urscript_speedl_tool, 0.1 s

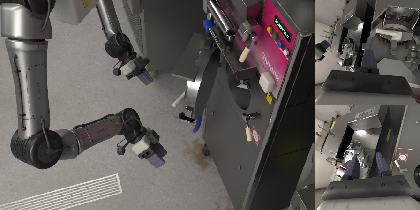R -30 1132 672, 63 67 -39, 12 41 90, 44. L -73 1111 999, 62 65 -45, 56 3 83, 0. Base. Camera 2049, -3 78 62, 100 3 0

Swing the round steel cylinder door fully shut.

speedl(in_tool([0.000, 0.000, 0.000, 0.00, 0.00, 0.00]), a=5) # right
rq_move(136) # right
speedl(in_tool([0.000, 0.000, 0.000, 0.00, 0.00, 0.00]), a=5) # left
rq_move(255) # left
set_base([0.097, -0.125, 0.63])
